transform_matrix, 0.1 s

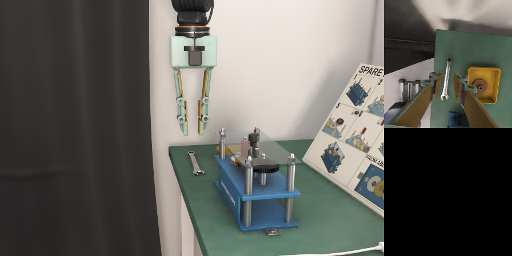R 905 -538 100, 1 0 -100, -6 -100 0, 30. Base. Camera -143 -348 370, 95 -17 -25, -18 -98 0
matrix: 0.998 -0.062 0.007 0.905 -0.062 -0.998 -0.005 -0.538 0.008 0.004 -1.000 0.100; gripper: 0.030
base: 0.000 0.000 0.000

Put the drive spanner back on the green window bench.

matrix: 0.998 -0.062 0.000 0.905 -0.062 -0.998 0.001 -0.539 0.000 -0.001 -1.000 0.150; gripper: 0.070
